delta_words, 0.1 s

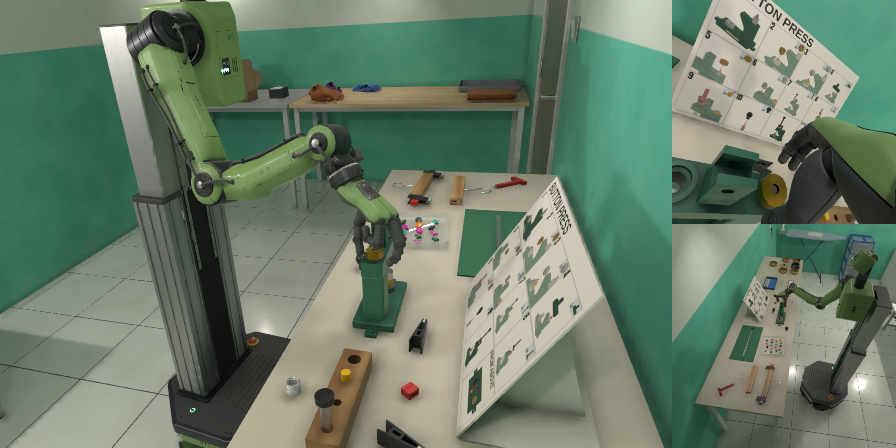R 51 412 783, -6 100 -7, 76 0 -65, 59, tips 15 9 125, 24 83 125, 6 83 125, -10 41 66. Base. Camera 574, -2 41 91, 100 6 0

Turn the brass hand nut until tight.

R down 1 away 2 tipnear 1 ccw 3 tipleft 1 close 8t500504500i500496500m500496500r500500500 B500500500
